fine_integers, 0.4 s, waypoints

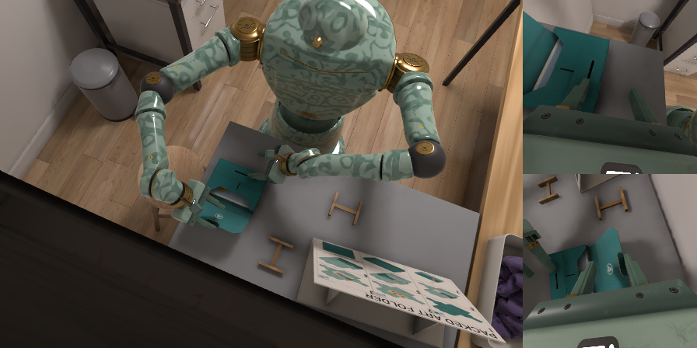R 660 -190 102, 4 62 -78, 99 -15 -6, 51. L 454 -122 40, -7 -73 -68, -99 12 -3, 70. Base. Camera 850 -17 1075, -33 -8 -94, -26 97 1
66019,-19044,10249,-19795,-16669,-6270,5072,45436,-12216,4037,16044,-18427,7408,7008,0,0,0

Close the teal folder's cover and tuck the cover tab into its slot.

61255,-18363,12682,-19716,-16790,-6377,5039,45336,-12202,3101,16236,-18342,6956,7007,0,10,0
